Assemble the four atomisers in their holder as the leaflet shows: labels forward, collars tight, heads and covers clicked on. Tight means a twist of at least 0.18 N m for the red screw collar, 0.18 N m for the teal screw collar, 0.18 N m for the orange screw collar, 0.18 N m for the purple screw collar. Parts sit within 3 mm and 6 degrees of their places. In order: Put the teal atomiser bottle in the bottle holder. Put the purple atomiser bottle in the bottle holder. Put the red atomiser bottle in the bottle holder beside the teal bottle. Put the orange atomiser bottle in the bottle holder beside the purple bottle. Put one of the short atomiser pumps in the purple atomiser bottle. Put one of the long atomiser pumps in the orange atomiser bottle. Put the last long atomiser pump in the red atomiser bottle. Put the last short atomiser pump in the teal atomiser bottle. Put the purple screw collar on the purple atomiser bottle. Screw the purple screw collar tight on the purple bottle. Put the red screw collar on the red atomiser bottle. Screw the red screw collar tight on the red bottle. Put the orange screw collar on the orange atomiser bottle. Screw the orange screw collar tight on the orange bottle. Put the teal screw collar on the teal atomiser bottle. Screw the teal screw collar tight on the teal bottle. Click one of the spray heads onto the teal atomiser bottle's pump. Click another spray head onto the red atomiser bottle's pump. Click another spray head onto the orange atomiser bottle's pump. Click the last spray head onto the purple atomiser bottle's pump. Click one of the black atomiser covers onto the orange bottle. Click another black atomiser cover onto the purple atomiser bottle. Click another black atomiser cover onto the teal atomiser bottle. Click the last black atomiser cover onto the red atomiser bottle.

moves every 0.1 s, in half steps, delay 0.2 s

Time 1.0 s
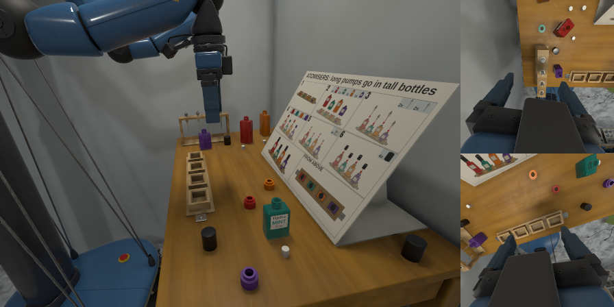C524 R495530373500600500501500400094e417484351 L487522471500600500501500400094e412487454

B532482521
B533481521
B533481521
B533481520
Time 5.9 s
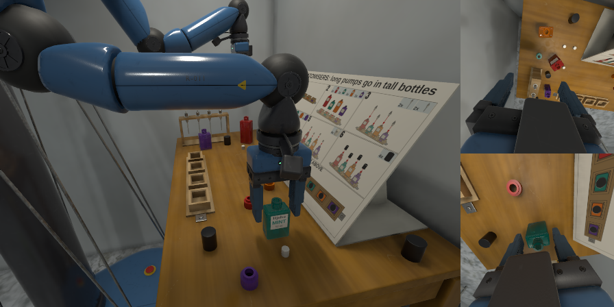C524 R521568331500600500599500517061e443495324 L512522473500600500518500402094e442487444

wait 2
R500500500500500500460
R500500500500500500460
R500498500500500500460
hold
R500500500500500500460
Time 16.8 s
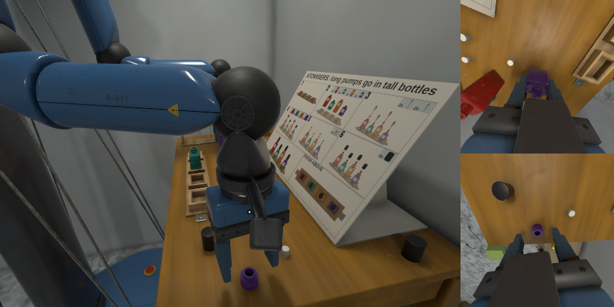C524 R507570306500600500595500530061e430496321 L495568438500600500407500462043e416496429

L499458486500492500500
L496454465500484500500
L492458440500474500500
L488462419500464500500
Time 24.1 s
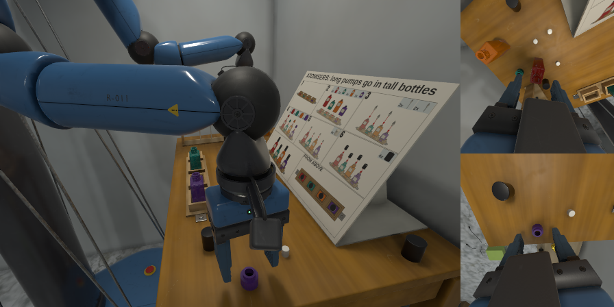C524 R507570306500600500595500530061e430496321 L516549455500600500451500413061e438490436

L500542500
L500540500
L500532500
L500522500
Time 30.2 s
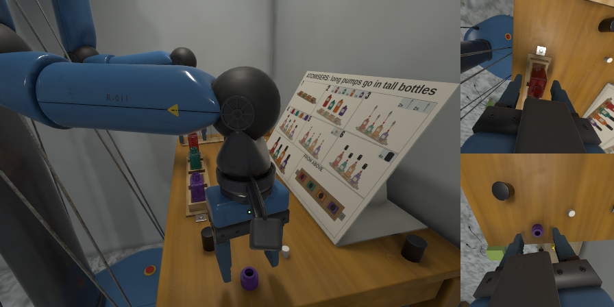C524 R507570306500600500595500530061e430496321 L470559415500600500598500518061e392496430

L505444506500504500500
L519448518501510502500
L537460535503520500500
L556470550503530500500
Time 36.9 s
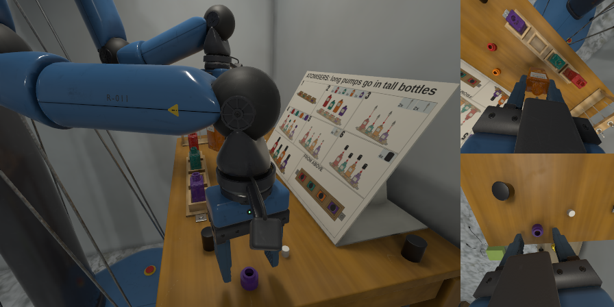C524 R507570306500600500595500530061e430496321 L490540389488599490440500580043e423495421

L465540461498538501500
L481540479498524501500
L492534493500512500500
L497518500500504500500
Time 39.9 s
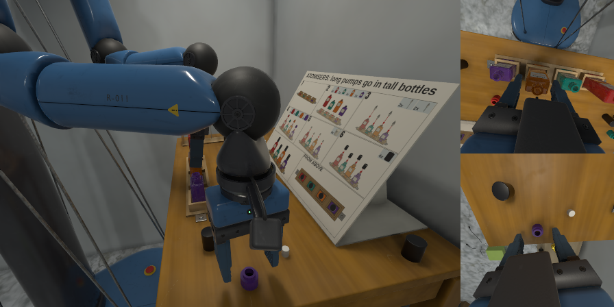C524 R507570306500600500595500530061e430496321 L478559376484599497483500598061e419495419

L498436507500484500500
L494438522500466500500
L491448540500446500500
L487460555501432502500
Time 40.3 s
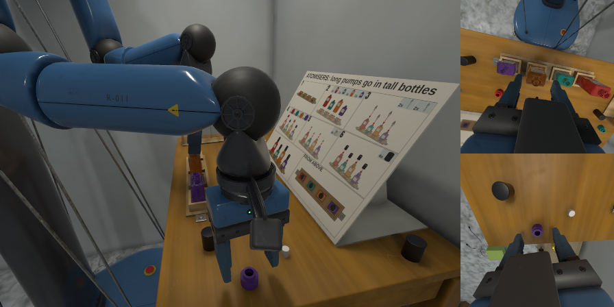C524 R507570306500600500595500530061e430496321 L478548377485599496477500597061e418495420

L486466564501422502500
L486472567500416500500
L486478564500414500500
L485480562500412500500
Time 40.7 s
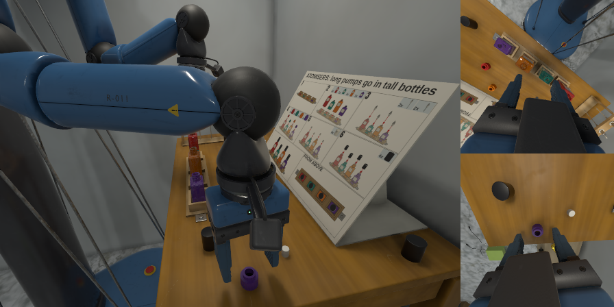C524 R507570306500600500595500530061e430496321 L476538388488599489433500574061e411496425

L486482561500412500500
L488484560501414502500
L488486560501414502500
L488486560500414500500
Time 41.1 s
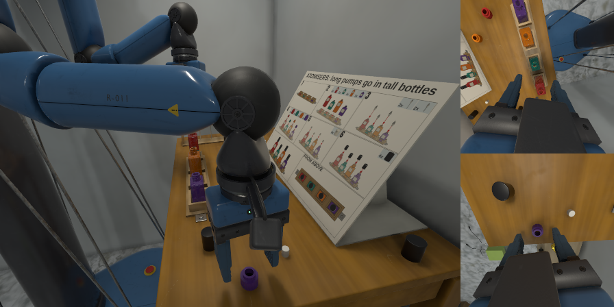C524 R507570306500600500595500530061e430496321 L473534402498599483401501516061e399496429

L486488561500414500500
L486490561501414502500
L488492563503412500500
L488494563503412500500
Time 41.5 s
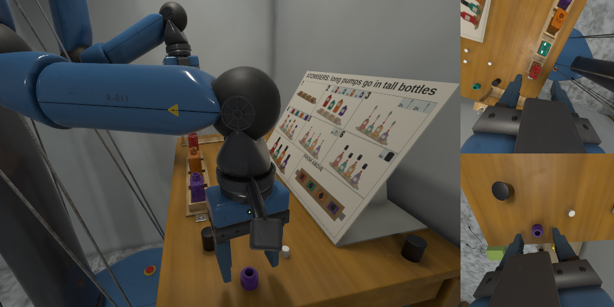C524 R507570306500600500595500530061e430496321 L470531415508599485412500452061e389495429

L486494564500414500500
L484496565500414500500
L483500566501414502500
L482504569501414502500
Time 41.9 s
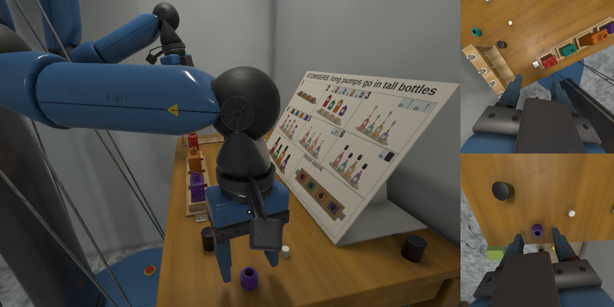C524 R507570306500600500595500530061e430496321 L467529429515599493462500408061e382494426

L479508571503414500500
L479512571503416500500
L478518573500418500500
L481526567500426500500
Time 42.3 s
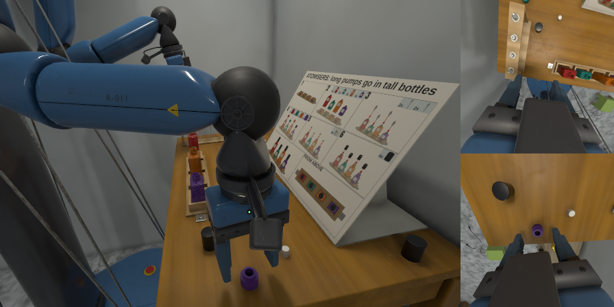C524 R507570306500600500595500530061e430496321 L463530445515599504528500404061e380493421

L484536555501438502500
L488538537503454500500
L493534518502472499500
L498524504500488500500
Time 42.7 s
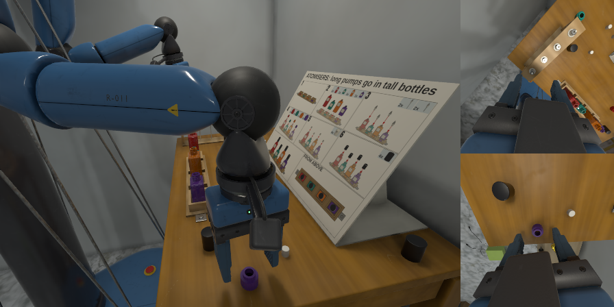C524 R507570306500600500595500530061e430496321 L459534458511599511571500430061e383493417

hold
hold
L500500500
L500500500500500500500
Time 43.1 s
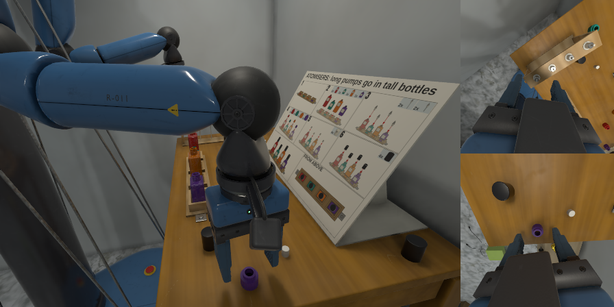C524 R507570306500600500595500530061e430496321 L458541462509599513583500444061e383493417

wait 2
L500520500500500500465
L500538500
L498538501
L498528501
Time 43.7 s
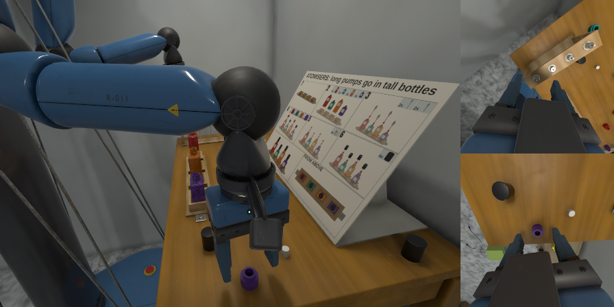C524 R507570306500600500595500530061e430496321 L458543462509599513583500444061e383493417

L500514500
hold
hold
hold
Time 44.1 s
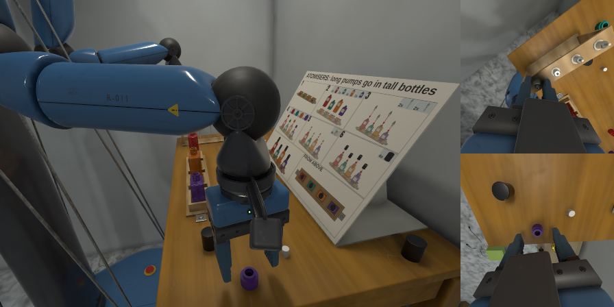C524 R507570306500600500595500530061e430496321 L458549462509599513583500444026e382493416

hold
L500500500500500500474
hold
hold
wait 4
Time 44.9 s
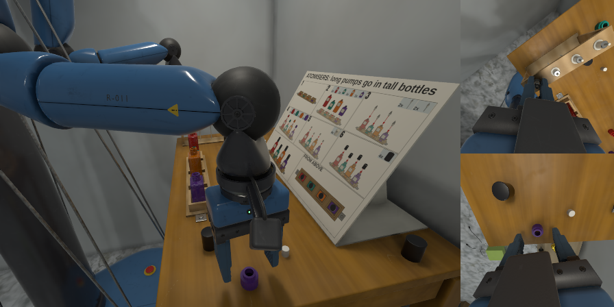C524 R507570306500600500595500530061e430496321 L458549462509599513583500444011e382493416

hold
L500488500
L500466500
L500444500
L500424500
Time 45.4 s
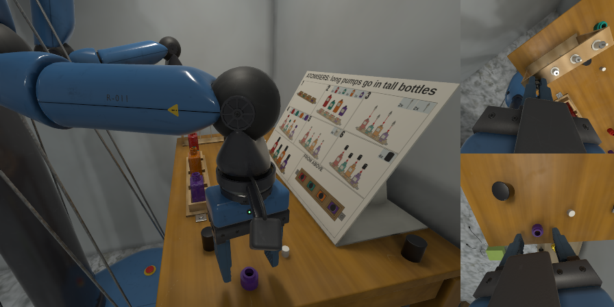C524 R507570306500600500595500530061e430496321 L458547462509599513583500444011e382493416

L499422496500502500500
L503432488500506500500
L510448467501512502500
L518464441500520503500
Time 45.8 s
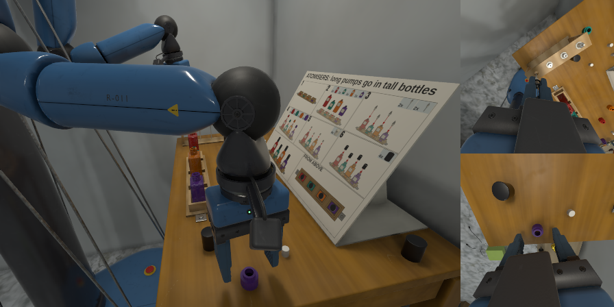C524 R507570306500600500595500530061e430496321 L458531461510599513582500443011e384494417

L525478418498530501500
L530484401499538498500
L530490388497544500500
L532494384497548500500
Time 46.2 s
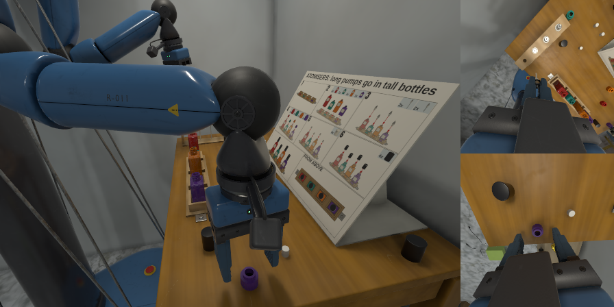C524 R507570306500600500595500530061e430496321 L462524446511599512571501429011e383494422

L533498386497550500500
L532500384497552500500
L529504384498554501500
L528506385498554501500
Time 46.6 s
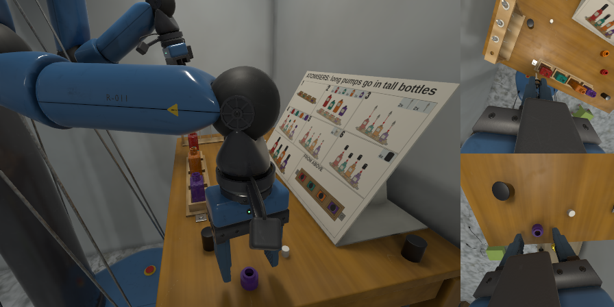C524 R507570306500600500595500530061e430496321 L469523421515599507541501409011e387495431

L528508385497554500500
L527508384497554500500
L525510382497552500500
L523512382498550501500
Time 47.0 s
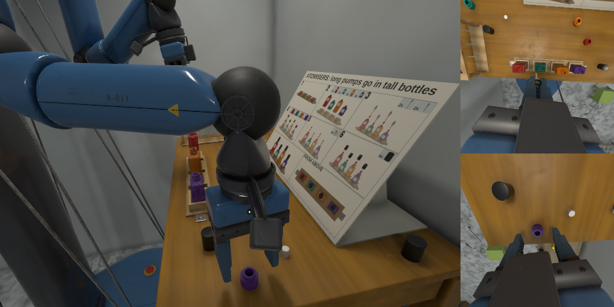C524 R507570306500600500595500530061e430496321 L475524396516599501501501400011e399496431

L521514386498546501500
L519518390497542500500
L516524402497536500500
L511530423497528500500
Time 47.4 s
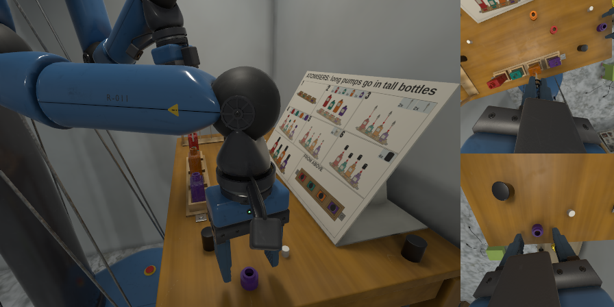C524 R507570306500600500595500530061e430496321 L479526374515599496469501405011e412496422

L507534450497518500500
L505536476500510500500
L502528493
L500512500
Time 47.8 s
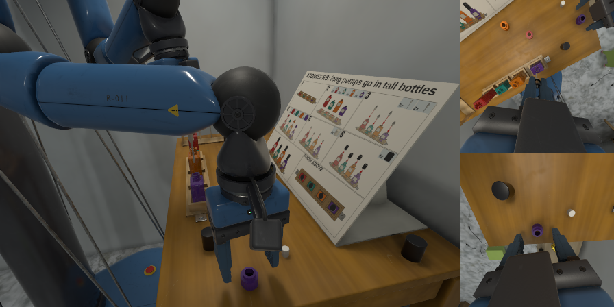C524 R507570306500600500595500530061e430496321 L482534356514599492449500414011e418495415

hold
L500500500
hold
hold
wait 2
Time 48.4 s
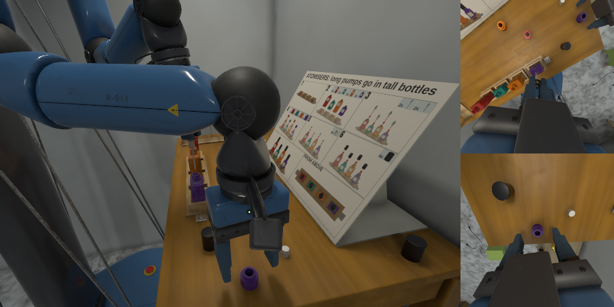C524 R507570306500600500595500530061e430496321 L482536356514599492448500415011e418495415

L500518500
L500538500
L498550501
L498552501
L500548500
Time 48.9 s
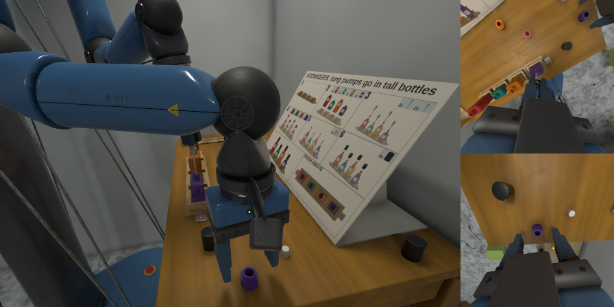C524 R507570306500600500595500530061e430496321 L482540356513599492448500415011e417495415

L500542500
L500534500
L497528500
L499520498
